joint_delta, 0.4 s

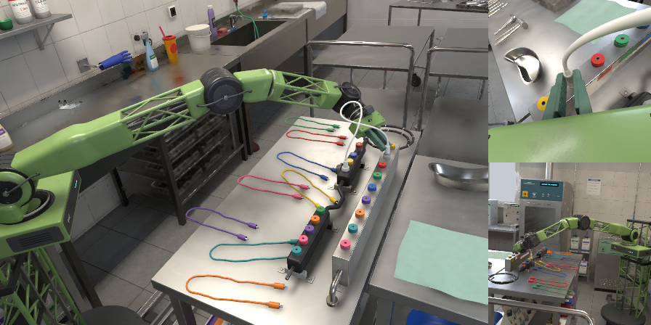R joints -2 75 37 -65 68 -75, 1235 -156 132, 23 -83 -50, -97 -26 -1, 13. Torso joints 775. Base. Camera 566 -1116 829, 16 83 -53, 96 -26 -12

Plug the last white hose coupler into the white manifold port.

R502517483518498486487 T498 B500500500
